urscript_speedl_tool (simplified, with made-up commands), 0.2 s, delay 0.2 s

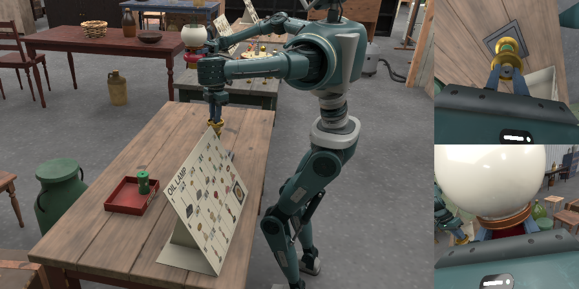R -108 405 1674, -68 1 -73, -73 -1 68, 53. L 1 591 1322, -1 100 0, 60 0 -80, 26. Base. Camera 805, 1 48 88, 100 -1 0

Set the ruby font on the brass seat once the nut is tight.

right: speedl(in_tool([0.000, 0.000, 0.000, 0.00, 0.00, 0.00]), a=5)
right: rq_move(139)
left: speedl(in_tool([0.001, 0.000, 0.000, -0.01, 0.03, 2.22]), a=5)
left: rq_move(212)
set_base([0.000, 0.000, 0.00])
